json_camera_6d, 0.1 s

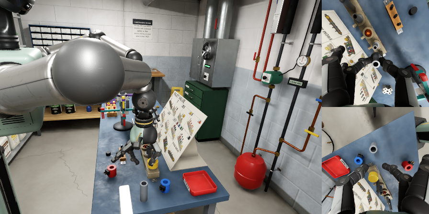R -61 194 656, -3 94 35, -100 -6 7, 32, tips 0 -26 145, 23 103 129, 0 24 147, -23 100 132. L -94 63 965, 2 97 25, -93 -8 36, 10, tips 0 16 144, 23 -77 145, 0 -12 145, -23 -77 145. Base. Camera 564, 5 -94 -35
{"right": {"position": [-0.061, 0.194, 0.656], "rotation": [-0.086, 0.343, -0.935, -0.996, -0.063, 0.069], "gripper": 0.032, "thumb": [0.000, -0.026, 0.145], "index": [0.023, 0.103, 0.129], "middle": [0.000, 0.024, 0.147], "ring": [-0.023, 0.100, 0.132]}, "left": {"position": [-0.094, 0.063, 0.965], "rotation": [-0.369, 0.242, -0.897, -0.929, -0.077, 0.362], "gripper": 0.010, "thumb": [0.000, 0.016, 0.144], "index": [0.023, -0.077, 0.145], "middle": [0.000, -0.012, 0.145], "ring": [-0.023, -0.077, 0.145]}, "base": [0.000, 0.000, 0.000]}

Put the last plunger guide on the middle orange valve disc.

{"right": {"position": [-0.061, 0.194, 0.657], "rotation": [-0.086, 0.343, -0.935, -0.996, -0.063, 0.069], "gripper": 0.033, "thumb": [0.000, -0.026, 0.145], "index": [0.023, 0.103, 0.129], "middle": [0.000, 0.024, 0.147], "ring": [-0.023, 0.103, 0.129]}, "left": {"position": [-0.083, 0.108, 0.942], "rotation": [-0.395, 0.244, -0.886, -0.918, -0.077, 0.388], "gripper": 0.000, "thumb": [0.000, -0.004, 0.135], "index": [0.023, -0.077, 0.145], "middle": [0.000, 0.018, 0.128], "ring": [-0.023, -0.078, 0.145]}, "base": [0.000, 0.000, 0.000]}
